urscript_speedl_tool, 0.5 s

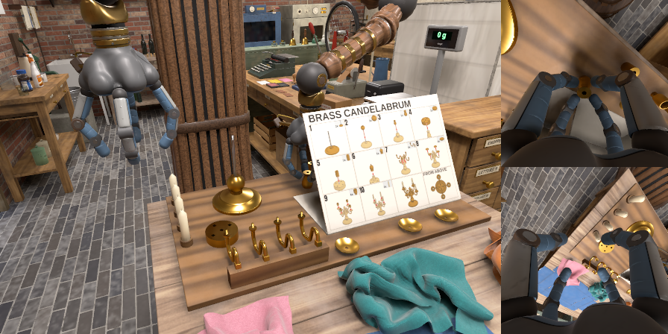R -236 225 580, 0 100 1, 96 0 28, 91, tips 0 -56 179, 56 0 179, 0 55 179, -55 0 179. L 156 452 865, 0 100 0, -14 0 99, 37, tips 0 30 178, 28 0 177, 0 -27 177, -27 0 177. Base. Camera 515, -2 44 90, 100 4 0

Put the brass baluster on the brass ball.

speedl(in_tool([0.000, 0.000, 0.000, 0.00, 0.00, 0.00]), a=5) # right
rq_move(135) # right
set_thumb([0.000, 0.000, 0.000]) # right
set_index([0.000, 0.000, 0.000]) # right
set_middle([0.000, 0.000, 0.000]) # right
set_ring([0.000, 0.000, 0.000]) # right
speedl(in_tool([0.001, 0.000, 0.000, 0.00, 0.00, 0.00]), a=5) # left
rq_move(215) # left
set_thumb([0.000, -0.014, 0.000]) # left
set_index([-0.013, 0.000, 0.000]) # left
set_middle([0.000, 0.014, 0.000]) # left
set_ring([0.013, 0.000, 0.000]) # left
set_base([0.000, 0.000, 0.000])
